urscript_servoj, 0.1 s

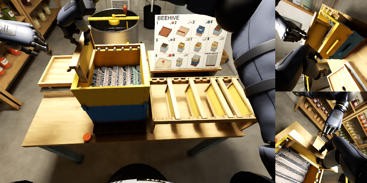R joints 109 0 -93 68 116 -57 -29, 532 180 442, 18 1 -98, -4 100 0, 7, tips 16 31 124, 15 62 125, 7 45 63, -10 43 56, -22 42 51. L joints 47 52 -8 98 92 -98 -68, 527 336 401, 43 0 -90, -2 100 0, 22, tips 15 -21 124, 15 -73 126, 6 -44 74, -10 -40 66, -22 -39 59. Torso joints 701. Base. Camera 123 -2 703, 59 -2 -81, -3 -100 0
servoj([1.9000, 0.0039, -1.6233, 1.1895, 2.0331, -0.9881, -0.5146]) # right
rq_move(235) # right
set_thumb([0.016, 0.031, 0.124]) # right
set_index([0.015, 0.062, 0.125]) # right
set_middle([0.007, 0.045, 0.063]) # right
set_ring([-0.010, 0.043, 0.056]) # right
set_little([-0.022, 0.042, 0.051]) # right
servoj([0.8118, 0.9161, -0.1423, 1.7133, 1.6094, -1.7116, -1.1894]) # left
rq_move(196) # left
set_thumb([0.015, -0.021, 0.124]) # left
set_index([0.015, -0.073, 0.126]) # left
set_middle([0.006, -0.044, 0.074]) # left
set_ring([-0.010, -0.040, 0.066]) # left
set_little([-0.022, -0.039, 0.059]) # left
set_torso([0.701])
set_base([0.000, 0.000, 0.0000])

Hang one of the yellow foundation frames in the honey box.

servoj([1.8534, 0.0150, -1.6707, 1.2294, 2.0232, -0.9178, -0.5293]) # right
rq_move(255) # right
set_thumb([0.017, 0.051, 0.117]) # right
set_index([0.018, 0.042, 0.118]) # right
servoj([0.8138, 0.9168, -0.1417, 1.7130, 1.6108, -1.7133, -1.1886]) # left
set_torso([0.700])
set_base([0.000, 0.000, -0.0001])
